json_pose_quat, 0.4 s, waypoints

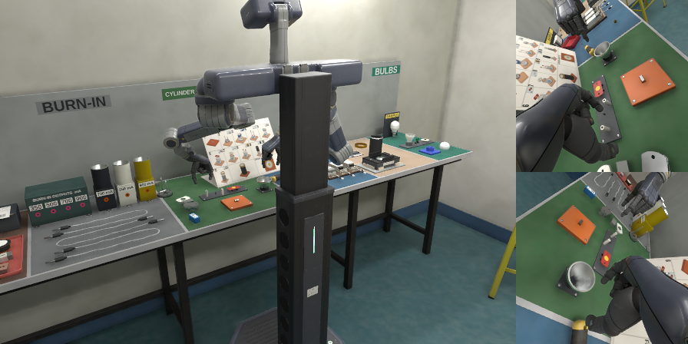R 433 -202 116, 12 -1 -99, 7 100 0, 37, tips 15 11 124, 15 83 125, 6 43 75, -10 41 66, -22 39 59. L 432 149 116, -1 -1 -100, -14 99 -1, 37, tips 15 -11 125, 15 -83 125, 6 -44 74, -10 -41 66, -22 -39 59. Base. Camera -1039 673 733, 82 -45 -36, -49 -87 -3
{"right": {"position": [0.433, -0.202, 0.116], "rotation": [0.059, 0.033, 0.998, -0.002], "gripper": 0.037, "thumb": [0.015, 0.011, 0.124], "index": [0.015, 0.083, 0.125], "middle": [0.006, 0.043, 0.075], "ring": [-0.010, 0.041, 0.066], "little": [-0.022, 0.039, 0.059]}, "left": {"position": [0.432, 0.149, 0.116], "rotation": [0.005, 0.071, -0.997, 0.006], "gripper": 0.037, "thumb": [0.015, -0.011, 0.125], "index": [0.015, -0.083, 0.125], "middle": [0.006, -0.044, 0.074], "ring": [-0.010, -0.041, 0.066], "little": [-0.022, -0.039, 0.059]}, "base": [0.000, 0.000, 0.000]}

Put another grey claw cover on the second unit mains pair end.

{"right": {"position": [0.434, -0.202, 0.117], "rotation": [0.057, 0.032, 0.998, -0.004], "thumb": [0.016, 0.011, 0.124], "middle": [0.007, 0.043, 0.075], "ring": [-0.010, 0.040, 0.066], "little": [-0.021, 0.039, 0.059]}, "left": {"position": [0.457, 0.192, 0.106], "rotation": [0.000, 0.005, -1.000, 0.005], "gripper": 0.038, "middle": [0.007, -0.043, 0.073], "ring": [-0.010, -0.041, 0.065], "little": [-0.021, -0.039, 0.059]}, "base": [0.000, 0.001, 0.001]}
